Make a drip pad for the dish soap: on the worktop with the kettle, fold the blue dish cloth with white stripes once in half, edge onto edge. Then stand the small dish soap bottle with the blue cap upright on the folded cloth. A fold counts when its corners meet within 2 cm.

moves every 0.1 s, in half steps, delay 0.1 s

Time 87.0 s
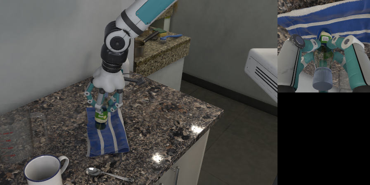C530 R475619432484598510421494439038t500477645i522493645m516522646r481524646l473492646e565493420

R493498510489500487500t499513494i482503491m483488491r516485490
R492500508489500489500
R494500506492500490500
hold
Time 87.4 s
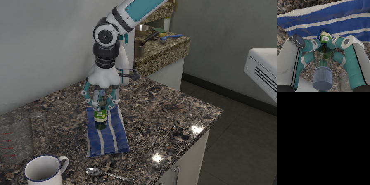C530 R473619434493600503421496439038t500477646i522493645m516522646r481524646l473492646e562499423

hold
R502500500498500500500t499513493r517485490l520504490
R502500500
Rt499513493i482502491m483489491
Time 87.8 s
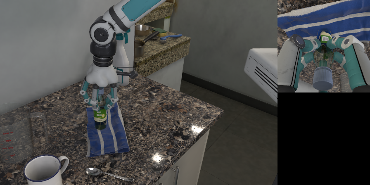C530 R473619434493600502421496439038t500477645i522493645m516522646r481524646l473492646e562499423

Rt499510496i486502494m489490494r512488493l516503493
Rt500503499i495501498m495497498r505496498l506501498
Rt500499500i501500500m500501500r500501500l499500500
hold
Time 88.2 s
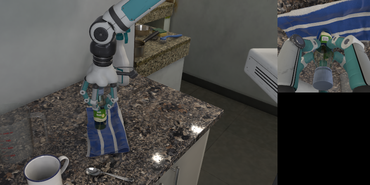C530 R473619434493600502421496439041t500476646i523493646m517523646r480525646l472492646e562499423

Rm500501500r500501500
Rt500499500i501499500l500499500
Rt500497500i503499500m501502500r499502500l498499500
Rt500490500i509497500m504506500r497506500l494497500
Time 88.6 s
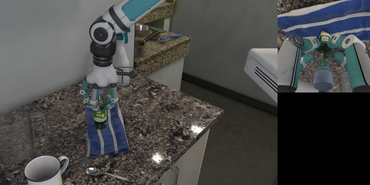C530 R473619434494600502421496439044t500474646i525492646m518524646r479527647l470491646e562500423

Rt500487501i512496501m506509500r495509500l490496500
Rt500487501i513496501m507510500r494510500l489496500
Rt500488500i512496500m507510500r493509500l489496500
Rt500489500i512496500m507509500r494509500l490497500
